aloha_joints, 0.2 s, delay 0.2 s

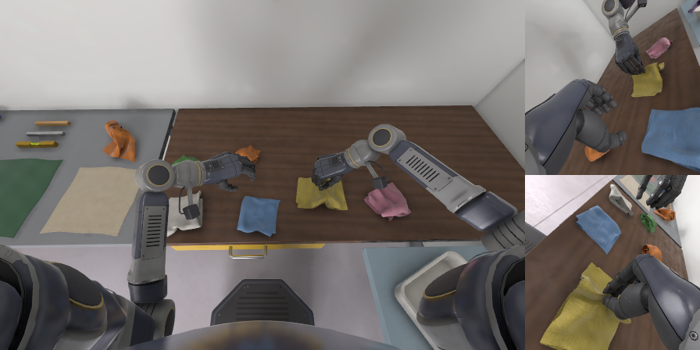R joints 60 62 -95 83 98 -68 -73, 444 -193 867, 0 0 -100, 1 100 0, 0, tips 16 36 124, 21 48 125, 5 46 125, -12 47 122, -28 49 109. L joints 53 5 -52 112 55 -81 -53, 415 56 941, 18 -34 -92, -43 81 -39, 42, tips 15 -18 124, 21 -76 125, 4 -75 125, -12 -76 122, -27 -78 109. Torso joints 622. Base. Head 0 57. Camera 103 -1 1470, 54 0 -84, 0 -100 0
[0.920, 0.096, -0.905, 1.955, 0.955, -1.407, -0.930, 0.44, 0.015, -0.018, 0.124, 0.021, -0.076, 0.125, 0.004, -0.075, 0.125, -0.012, -0.076, 0.122, -0.027, -0.078, 0.109, 1.056, 1.083, -1.652, 1.455, 1.705, -1.192, -1.267, 0.00, 0.016, 0.036, 0.124, 0.021, 0.048, 0.125, 0.005, 0.046, 0.125, -0.012, 0.047, 0.122, -0.028, 0.049, 0.109, 0.622, 0.000, 0.000, 0.000, -0.001, 1.001]

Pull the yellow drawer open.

[0.919, 0.098, -0.905, 1.956, 0.956, -1.408, -0.927, 0.44, 0.015, -0.018, 0.124, 0.021, -0.077, 0.125, 0.004, -0.075, 0.125, -0.012, -0.076, 0.121, -0.027, -0.078, 0.110, 1.063, 1.120, -1.619, 1.499, 1.722, -1.221, -1.213, 0.00, 0.020, 0.073, 0.104, 0.018, 0.027, 0.114, 0.005, 0.036, 0.119, -0.012, 0.047, 0.122, -0.028, 0.050, 0.109, 0.622, 0.000, 0.000, 0.000, -0.001, 1.001]
